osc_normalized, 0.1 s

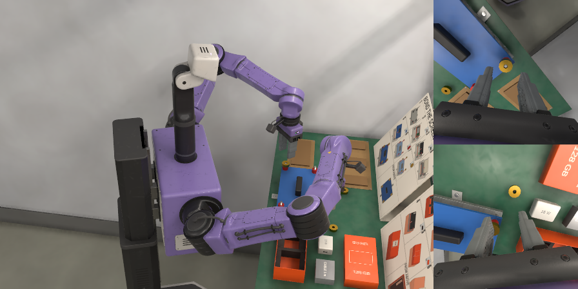R 490 -69 113, 0 1 -100, 9 -100 -1, 42. L 429 189 131, 0 0 -100, -31 95 0, 42. Base. Camera -98 -1337 1325, 14 79 -59, 98 -18 0

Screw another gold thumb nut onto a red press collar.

[0.018, -0.017, 0.001, 0.003, 0.004, 0.281, 0.10, 0.000, 0.000, 0.000, 0.000, 0.000, 0.000, 0.10, 0.000, 0.000, 0.000]
